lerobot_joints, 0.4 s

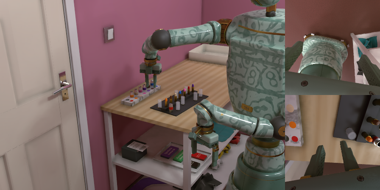R joints 96 12 111 106 -60 -82 45, 249 -582 131, 0 0 -100, -64 77 -1, 31. L joints 26 -5 -44 89 62 -136 97, 385 -5 17, 0 0 -100, 0 -100 0, 110. Torso joints 372. Base. Camera 1239 897 801, -49 -78 -38, -84 55 -4
{"right_j1.pos": 95.9, "right_j2.pos": 12.0, "right_j3.pos": 111.3, "right_j4.pos": 106.4, "right_j5.pos": -60.3, "right_j6.pos": -82.1, "right_j7.pos": 44.6, "right_grip.pos": 28, "left_j1.pos": 26.3, "left_j2.pos": -4.7, "left_j3.pos": -43.7, "left_j4.pos": 88.5, "left_j5.pos": 62.4, "left_j6.pos": -135.8, "left_j7.pos": 97.0, "left_grip.pos": 100, "t1.pos": 372.0, "forward.pos": 0.0, "left.pos": 0.0, "turn_left.pos": 0.0}

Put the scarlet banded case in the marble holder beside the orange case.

{"right_j1.pos": 99.1, "right_j2.pos": -1.2, "right_j3.pos": 114.6, "right_j4.pos": 128.3, "right_j5.pos": -54.3, "right_j6.pos": -81.5, "right_j7.pos": 35.2, "right_grip.pos": 28, "left_j1.pos": 26.2, "left_j2.pos": -4.7, "left_j3.pos": -43.7, "left_j4.pos": 88.6, "left_j5.pos": 62.4, "left_j6.pos": -135.7, "left_j7.pos": 97.0, "left_grip.pos": 100, "t1.pos": 372.0, "forward.pos": 0.1, "left.pos": -0.1, "turn_left.pos": 0.0}
